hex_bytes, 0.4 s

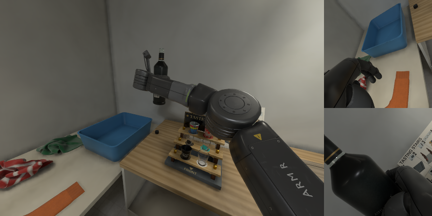R -12 52 638, -22 17 96, 97 0 22, 58, tips 14 11 124, 20 83 125, 3 84 125, -13 87 122, -28 99 105. L -382 221 144, 0 100 9, 4 9 -100, 60, tips 15 -9 124, 24 -84 125, 6 -84 125, -10 -41 66, -22 -39 60. Base. Head -17 11. Camera 456, 1 32 95, 100 -4 0

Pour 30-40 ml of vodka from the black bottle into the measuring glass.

7FC7FA80F8008008008B48008008008008008008008008008008008008008008007F97F68068008008005FC8008008008008008008008008008008008008008008009648E35B0800800
